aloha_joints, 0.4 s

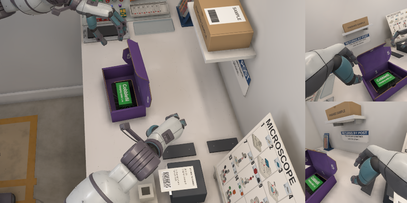R joints 87 37 -38 88 79 -58 23, 886 -106 133, -5 64 -76, 95 27 16, 39, tips 21 28 153, 30 87 154, 5 88 154. L joints 73 57 -22 121 55 -66 41, 756 260 203, 30 -31 -90, -94 8 -34, 45, tips 22 -24 154, 30 -90 154, 6 -89 155. Torso joints 328. Base. Camera 759 -731 1132, 9 59 -81, 99 -15 0
[1.274, 0.991, -0.390, 2.107, 0.952, -1.149, 0.719, 0.38, 0.022, -0.024, 0.154, 0.030, -0.090, 0.154, 0.006, -0.089, 0.155, 1.511, 0.641, -0.658, 1.535, 1.375, -1.004, 0.406, 0.33, 0.021, 0.028, 0.153, 0.030, 0.087, 0.154, 0.005, 0.088, 0.154, 0.328, 0.000, 0.000, 0.000]

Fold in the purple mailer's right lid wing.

[1.420, 0.826, -0.558, 2.314, 0.468, -1.434, 0.924, 0.36, 0.022, -0.026, 0.154, 0.030, -0.090, 0.154, 0.006, -0.089, 0.155, 1.511, 0.641, -0.658, 1.534, 1.375, -1.004, 0.406, 0.33, 0.021, 0.029, 0.153, 0.030, 0.087, 0.154, 0.005, 0.087, 0.154, 0.328, 0.000, 0.000, 0.000]
